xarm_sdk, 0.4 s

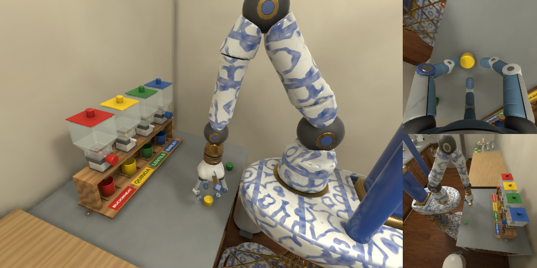R 333 56 58, 1 1 -100, 100 -1 1, 46, tips 0 -31 147, 27 16 147, -27 16 147. Base. Camera 209 567 609, 27 -82 -51, -93 -35 7
arm.set_servo_cartesian([332.7, 55.7, 57.9, 179.5, -0.4, 89.6])
arm.set_gripper_position(276)
arm.move_thumb(0.0, -31.1, 146.7)
arm.move_index(26.6, 15.6, 146.5)
arm.move_middle(-27.1, 15.7, 147.0)
base.move(0.0, 0.0, 0.0)

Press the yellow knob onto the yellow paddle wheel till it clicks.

arm.set_servo_cartesian([328.5, 54.6, 56.8, 179.8, -0.3, 89.6])
arm.move_thumb(0.0, -31.4, 146.7)
arm.move_index(26.5, 15.9, 146.5)
arm.move_middle(-26.9, 15.8, 147.0)
base.move(0.1, 0.0, 0.0)
